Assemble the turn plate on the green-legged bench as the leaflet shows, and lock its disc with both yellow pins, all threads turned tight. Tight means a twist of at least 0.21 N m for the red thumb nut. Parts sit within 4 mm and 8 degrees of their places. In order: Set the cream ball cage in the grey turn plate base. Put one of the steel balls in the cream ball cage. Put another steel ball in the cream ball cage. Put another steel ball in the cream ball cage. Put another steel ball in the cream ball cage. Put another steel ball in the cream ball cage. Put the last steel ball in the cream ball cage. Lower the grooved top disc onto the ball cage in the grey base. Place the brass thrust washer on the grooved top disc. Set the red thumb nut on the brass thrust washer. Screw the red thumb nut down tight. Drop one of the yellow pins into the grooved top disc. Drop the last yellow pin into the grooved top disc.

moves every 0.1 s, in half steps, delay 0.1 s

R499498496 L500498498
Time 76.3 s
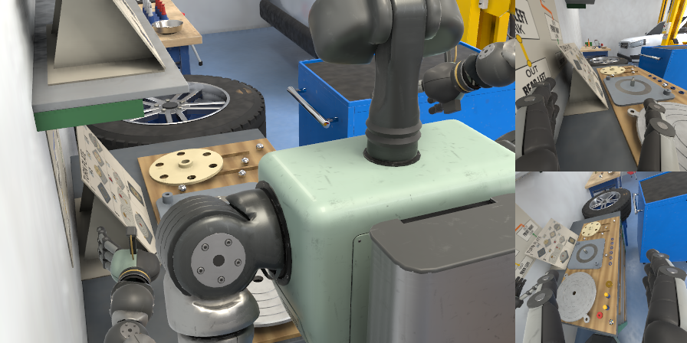C527 R570623567450550570586525544126t500425645i523574647m500574647r477574647e670614494 L431685539488508599599511511126t500576645i523426647m500426647r477426647e478698405

Li500498499r500498499
Li500490495r500490495
Li500486493r500486493
Li500480489r500480489
Li500484491r500484491
Li500487491r500487491
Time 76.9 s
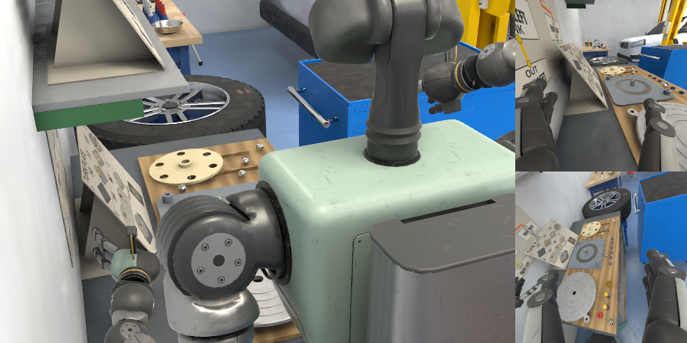C527 R570623567450550570586525544126t500425645i523574647m500574647r477574647e670614494 L431685539488508599599511511126t500576645i523410638m500426647r477410638e478698405

Li500491492r500491492
hold
hold
Ri500503499r500503499
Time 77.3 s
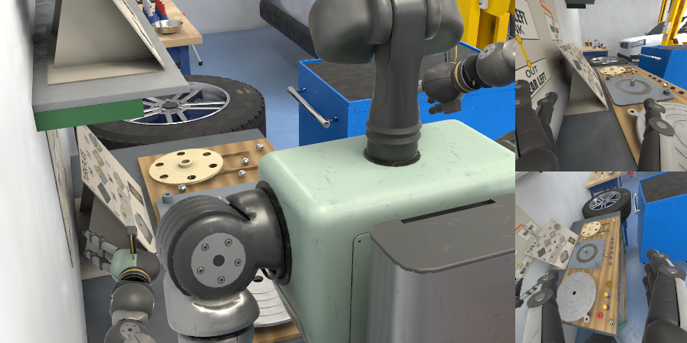C527 R570623567450550570586525544126t500425645i523574647m500574647r477574647e670614494 L431685539488508599599511511126t500576645i523399630m500426647r477399630e478698405

Ri500511495r500511495 Li500499500r500499500
Ri500517491r500517491
Ri500520489r500520489
hold
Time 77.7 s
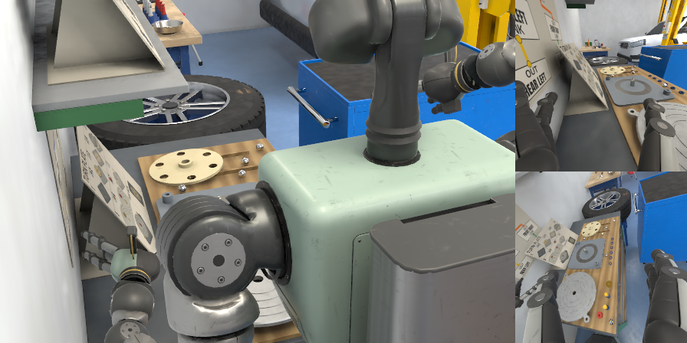C527 R570623567450550570586525544126t500425645i523585641m500574647r477585641e670614494 L431685539488508599599511511126t500576645i523397629m500426647r477397629e478698405

Ri500513491r500513491
hold
hold
Ri500504496r500504496
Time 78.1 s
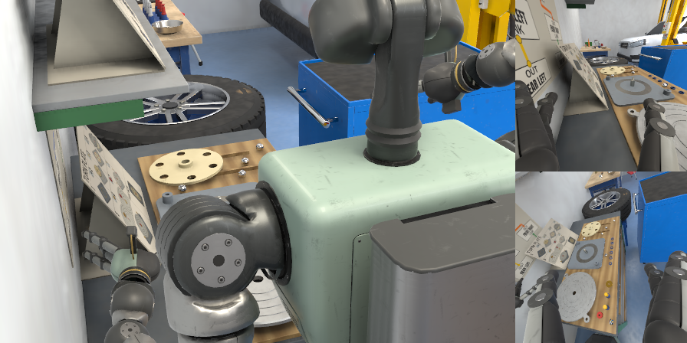C527 R570623567450550570586525544126t500424645i523599633m500574647r477599633e670614494 L431685539488508599599511511126t500576645i523398629m500426647r477398629e478698405

B499498502
Ri500504496r500504496 B498495506
B496489511
Ri500504496r500504496 B495483517
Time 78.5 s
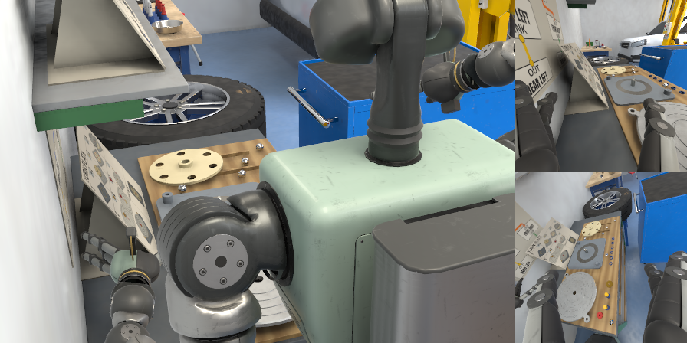C527 R569623568449550569586525545126t500424645i523599632m500574647r477599632e671614497 L431685537486508599599510513126t500576645i523398629m500426647r477398629e481698404

L503498497 B493477523
B491471529
B489466534
B488461539
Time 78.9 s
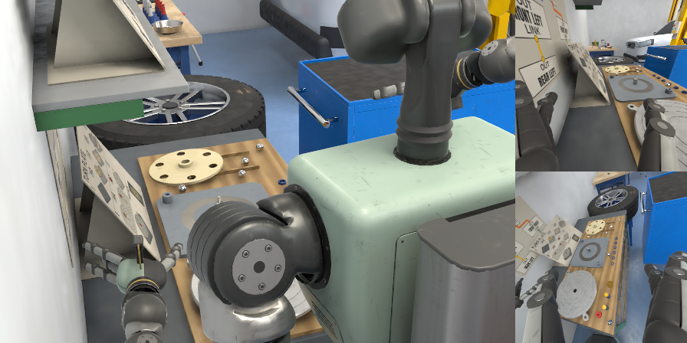C527 R569623570443550565581525552126t500424645i523599632m500574647r477599632e677614508 L435686527478508597597510521126t500576645i523398629m500426647r477398629e495698399

B488458543
B487453548
B485448553
B484444557
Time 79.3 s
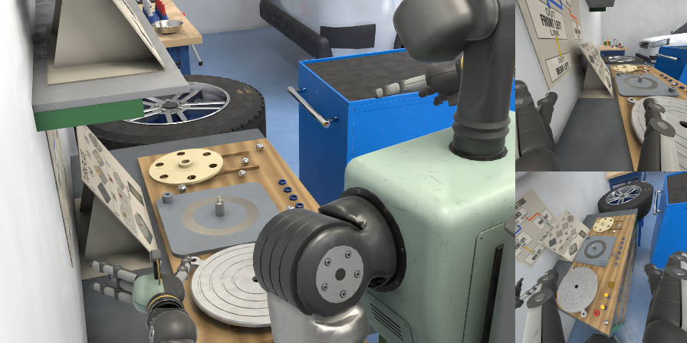C527 R569623575434550556573525563126t500424645i523599632m500574647r477599632e684614528 L442686513465508593593510535126t500576645i523398629m500426647r477398629e520698395

B483440560
B482437563
B482435566
B482434567
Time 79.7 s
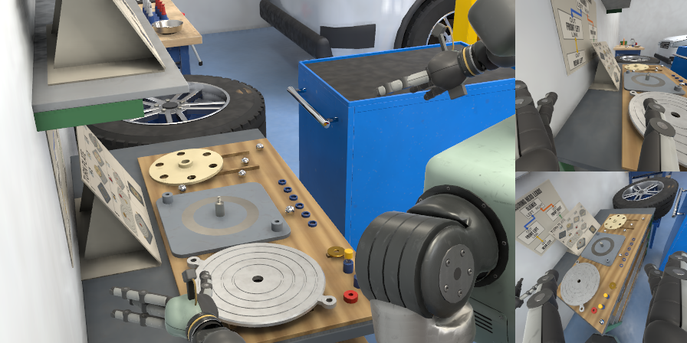C527 R568623580425550542560525576126t500424645i523599632m500574647r477599632e690614557 L455685495448507585585510552126t500576645i523398629m500426647r477398629e554698394

B482432568
B481430570
B481430571
B481430571
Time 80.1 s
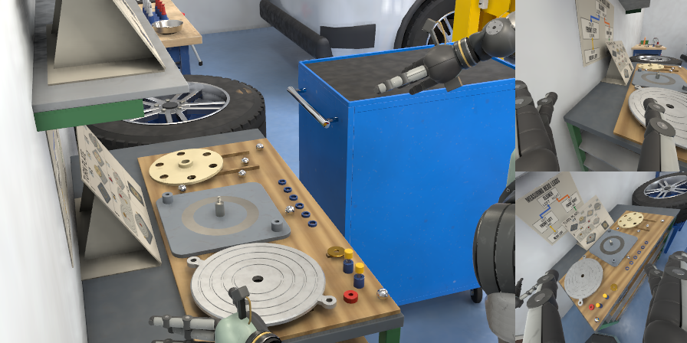C527 R566623586417550525542525587126t500424645i523599632m500574647r477599632e689614589 L473685480431508572572511568126t500576645i523398629m500426647r477398629e591698402

B481430571
B481430571
B482432569
B482433567
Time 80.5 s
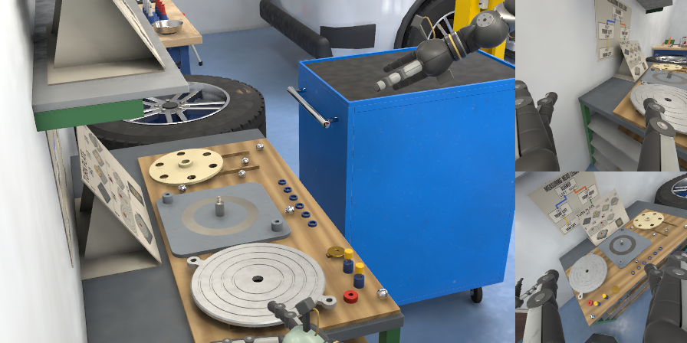C527 R562623592414550507523525594126t500424645i523599632m500574647r477599632e682614621 L494685467417508555556511582126t500576645i523398629m500426647r477398629e626698417

B482435565
B482436565
B483440561
B484442558
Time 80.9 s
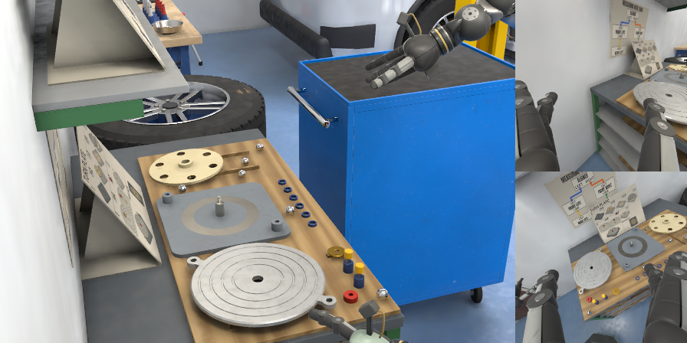C527 R557623596414550490504525597126t500424645i523599632m500574647r477599632e670614647 L515685461408508538539511592126t500576645i523398629m500426647r477398629e654698436

B484446555
B485451551
B487455546
B489460540
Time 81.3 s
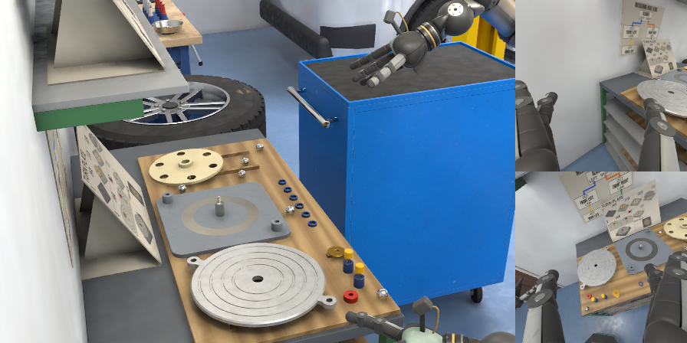C527 R553623598417550477489525596126t500424645i523599632m500574647r477599632e656613666 L532685458403508523524511596126t500576645i523398629m500426647r477398629e674698455

B489465536
B490470531
B492475526
B494481519
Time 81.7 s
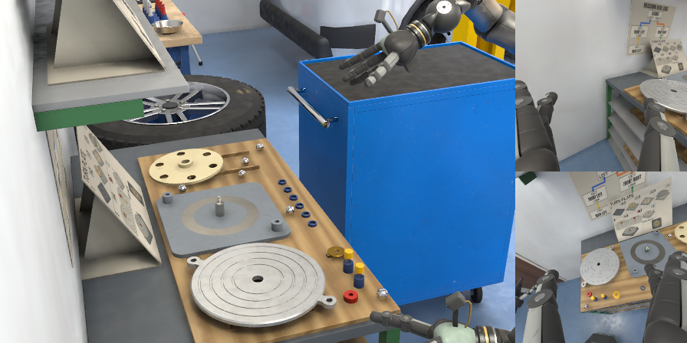C527 R550623600419550469480525595126t500424645i523599632m500574647r477599632e646613677 L543685458401508514515511598126t500576645i523398629m500426647r477398629e684698469

B496487514
B497492508
B499496504
B501494505
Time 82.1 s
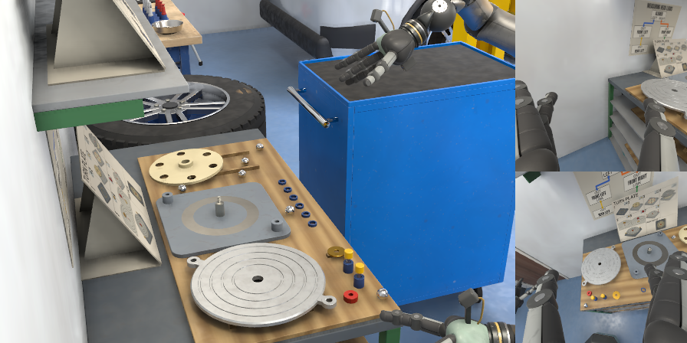C527 R549623600420550467477525594126t500424645i523599632m500574647r477599632e643613680 L546685458401508511512510599126t500576645i523398629m500426647r477398629e687698473

B503486511
B504476519
B506467526
B508459532
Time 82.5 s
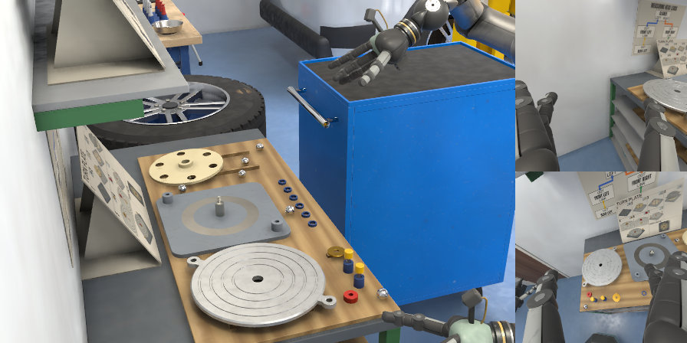C527 R544623601422550463472525593126t500424645i523599632m500574647r477599632e633614687 L548686459400508506507510599126t500576645i523398629m500426647r477398629e687698482

B509452538
B510446543
B512441548
B513438550
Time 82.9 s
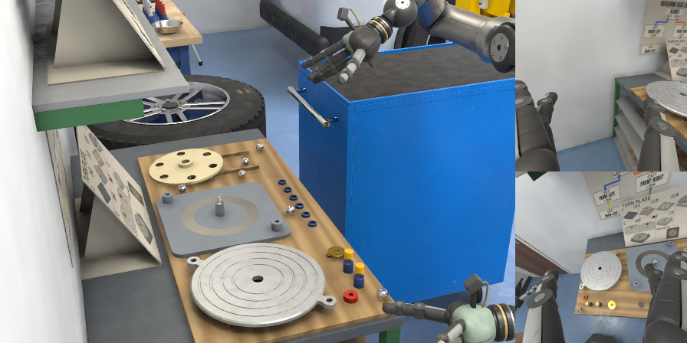C527 R530623605427550453461525589126t500424645i523599632m500574647r477599632e608614701 L551685465400508494494510599126t500576645i523398629m500426647r477398629e687698505

B514434553
B514433554
B515433554
B514433555
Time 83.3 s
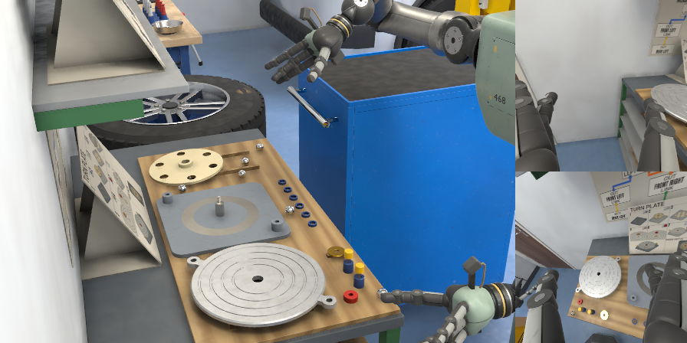C527 R511623608436550442447525581126t500424645i523599632m500574647r477599632e572614715 L555685473403508477478511597126t500576645i523398629m500426647r477398629e682698534

B513437552
B512441548
B512445544
B510449541
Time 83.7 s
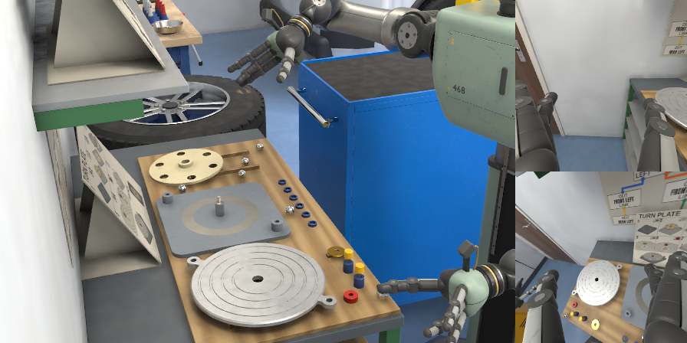C527 R493623607445550433435525572126t500424645i523599632m500574647r477599632e538613722 L557685480407508463464511593126t500576645i523398629m500426647r477398629e674698560

B508457535
B507465528
B505472523
B503481515
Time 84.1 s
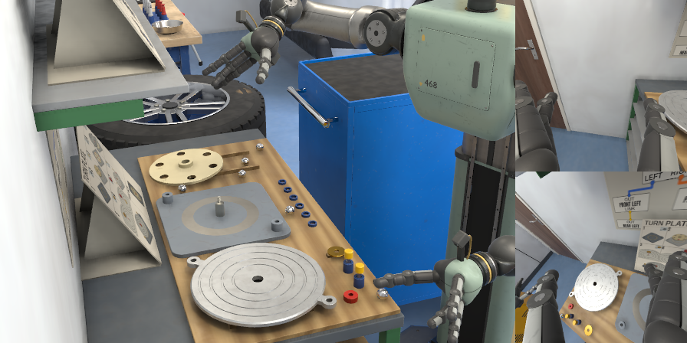C527 R482623605452550428429525566126t500424645i523599632m500574647r477599632e517613724 L557685485411508455456511589126t500576645i523398629m500426647r477398629e667698575

B502490508
hold
hold
hold
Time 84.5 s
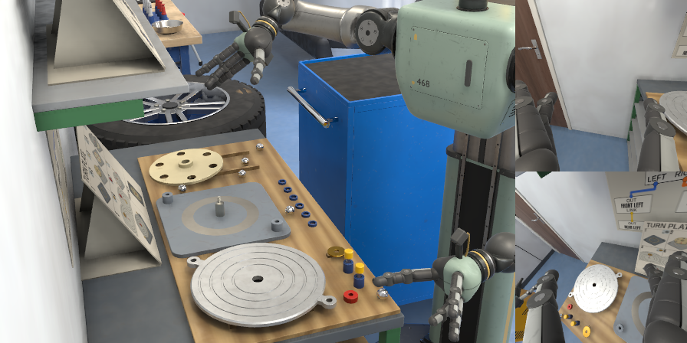C527 R481623604452550428428525565126t500424645i523599632m500574647r477599632e513613724 L558686485412508454454510588126t500576645i523398629m500426647r477398629e666698577

hold
hold
hold
hold
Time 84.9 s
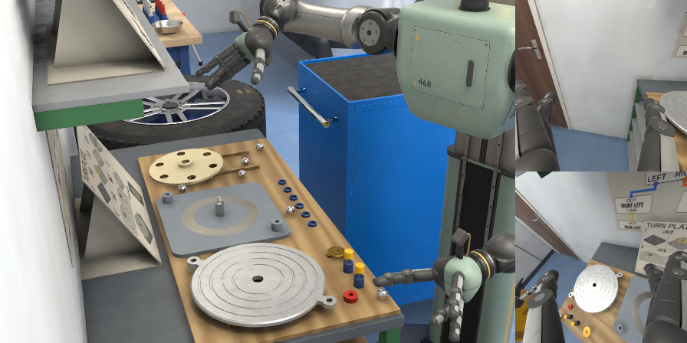C527 R481623604452550428428525565126t500424645i523599632m500574647r477599632e513614724 L557685485412508454454511588126t500576645i523398629m500426647r477398629e666698577

hold
L504498499
R504490499e500492500 L502490500e500492500
R502476502e500478500 L502478500e500478500
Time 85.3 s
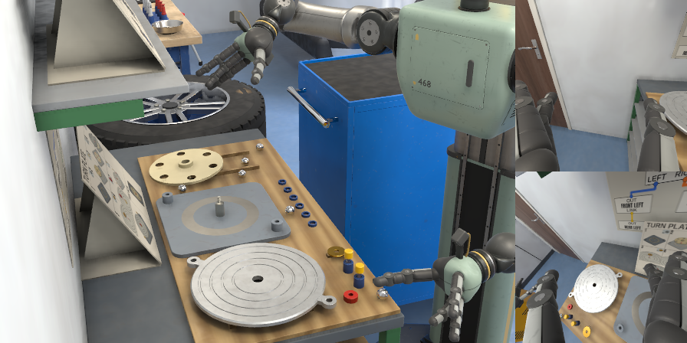C527 R481623604453550428428525565126t500424645i523599632m500574647r477599632e513614724 L557685485412508454454510588126t500576645i523398629m500426647r477398629e666698577

R502462502e500462500 L502464500e500464500
R504452499e500450500 L504452501e500458498
R504444499e500444502 L504446501e499458496
R504448501e502448502 L504450499e499460496
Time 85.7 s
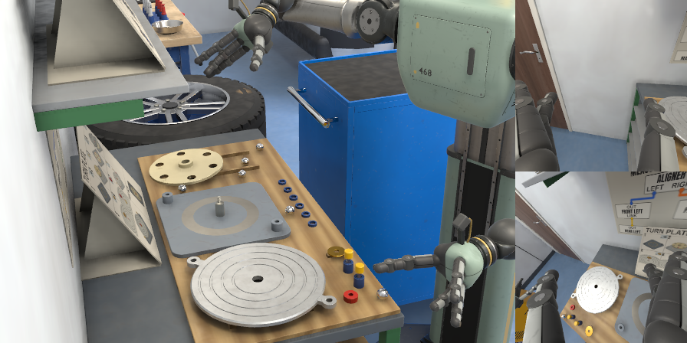C527 R481613604452550428428525565126t500424645i523599632m500574647r477599632e513604724 L557675485412508454454510588126t500576645i523398629m500426647r477398629e666689577

R504454499e500454502 L502454500e498460498
R504460499e500458500 L502460500e498460498
R502460500e500462500 L502462500e500460500
R504458501e500460500 L502460500e500458500
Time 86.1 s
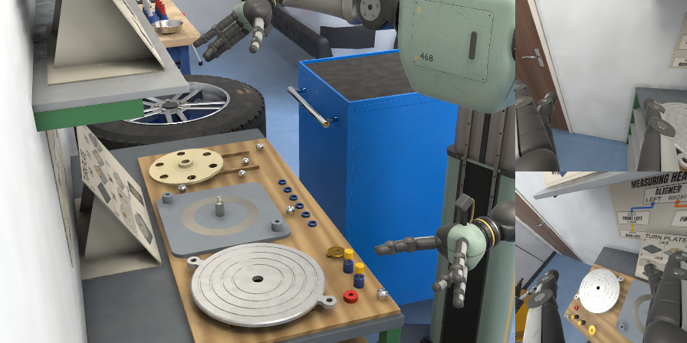C527 R481603604452550428428525565126t500424645i523599632m500574647r477599632e514594724 L557666485412508454454511588126t500576645i523398629m500426647r477398629e666681576

R504458501e500460500 L504460499e500458500
R504456499e500458500 L504456499e500458500
R504464499e500464500 L504464501e500458502
R504474499e500478498 L502476502e499464504
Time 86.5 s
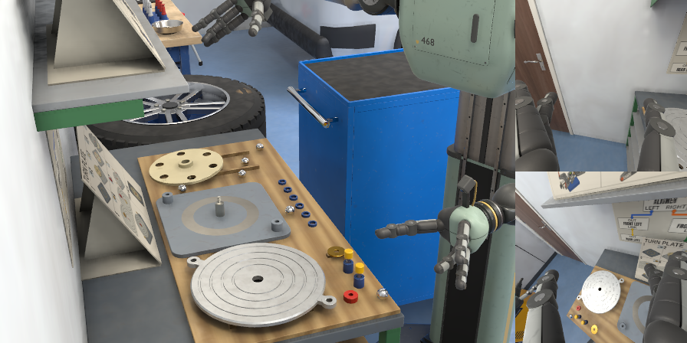C527 R481596604452550428428525565126t500424645i523599632m500574647r477599632e513588724 L557658485412508454454511588126t500576645i523398629m500426647r477398629e666674576

Re498494498
L502498500
hold
hold
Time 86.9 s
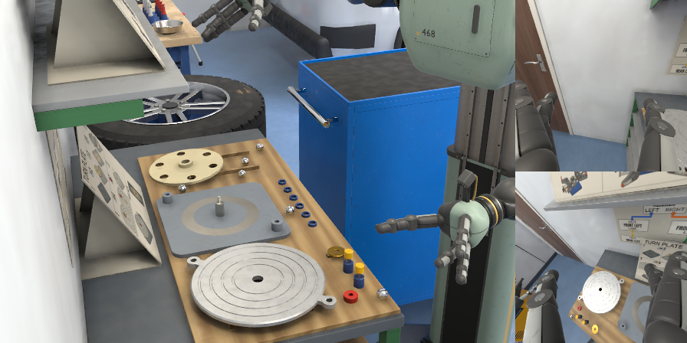C527 R481594604453550428428525565126t500424645i523599632m500574647r477599632e513585723 L557656485412508454454511588126t500576645i523398629m500426647r477398629e666669577

R504496501
hold
R502498500498500498500
R500500500495502495500
R498504500492506491500e500518500
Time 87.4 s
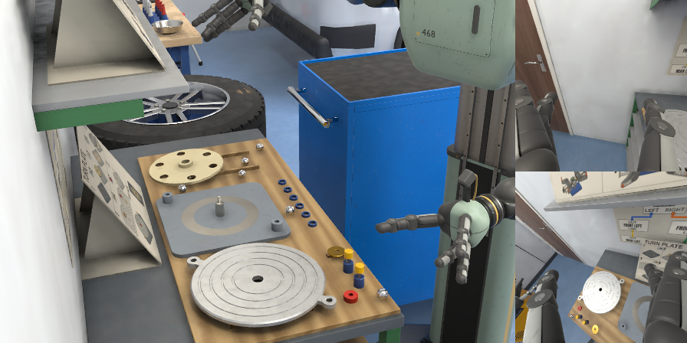C527 R481594604453550427429527565126t500424645i523599632m500574647r477599632e513587723 L557656485412508454454511588126t500576645i523398629m500426647r477398629e666669577

R494506499487508488500
R490508500483510485500e506540501
R486512503479514480500e508548500
R482518510478518476500e510558498
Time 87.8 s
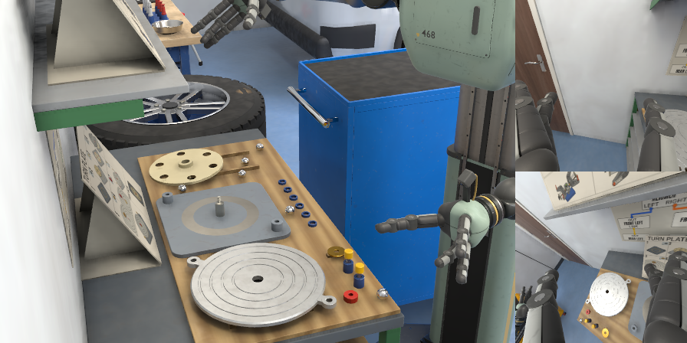C527 R478596604453547425437541566126t500424645i523599632m500574647r477599632e514596723 L557656485412508454454511588126t500576645i523398629m500426647r477398629e666669577

R477522515474520473500e517572494
R472528520471524469500e526580498
R469538527470528465500e532584495
R467548538470532464500e542586495
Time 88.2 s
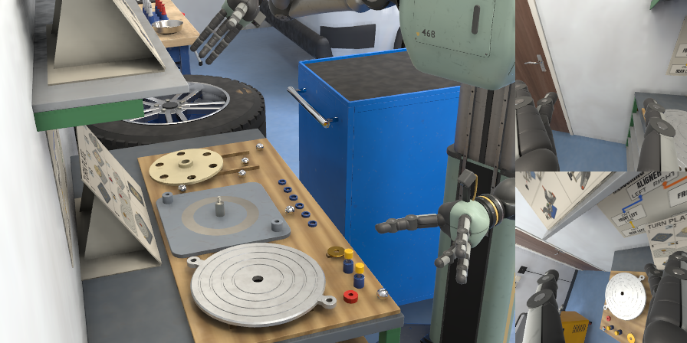C527 R472602608450543424459565564126t500424645i523599632m500574647r477599632e519613722 L557656485412508454454511588126t500576645i523398629m500426647r477398629e666669577

R464558551469536460500e554588495
R464568561469540460500e567586498
R466580573468544458500e579582497
R473590585470548455500
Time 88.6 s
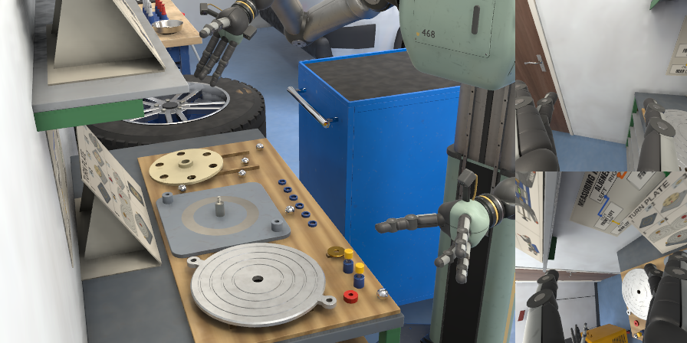C527 R463616619443542430499586551126t500424645i523599632m500574647r477599632e534632721 L557656485412508454455511588126t500576645i523398629m500426647r477398629e666669577

R482598596472550455500
R492608606474550456500
R504612614479552458500
R517612617481554459500
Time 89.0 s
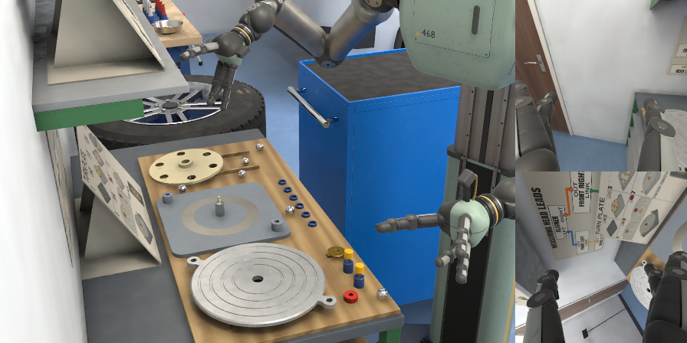C527 R460638641434549443544587525126t500424645i523599632m500574647r477599632e556646720 L557656485412508454455511588126t500576645i523398629m500426647r477398629e666669577

R531610618484554463500
R544608619486552464500
R553598613489548468500
R558590608491546469500
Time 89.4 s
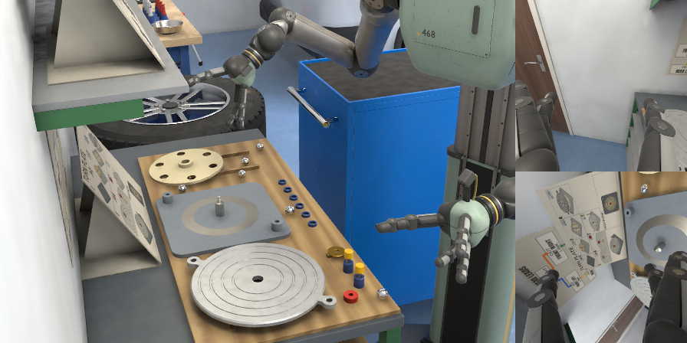C527 R465659664431561460567574496126t500424645i523599632m500574647r477599632e574650718 L557656485412508454454511588126t500576645i523398629m500426647r477398629e666669577

R562578599492544473500e583500484
R562564589495538478500e574498482
R559552575498532482500e560496485
R549540559499526484500
